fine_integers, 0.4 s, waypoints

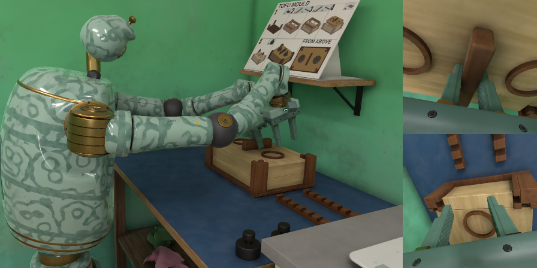R 696 -68 1009, 29 5 -96, -94 -17 -29, 50. L 689 122 944, 33 6 -94, -17 98 0, 22. Base. Camera 91 -1130 1307, 28 93 -23, 96 -29 2
69637,-6778,100916,-22240,18629,-2779,4999,68898,12156,94371,-2427,27855,407,2185,0,0,0

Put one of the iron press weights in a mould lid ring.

69650,-6775,100958,-22238,18628,-2781,4999,68873,12159,94490,-2426,27862,406,4585,0,0,-1
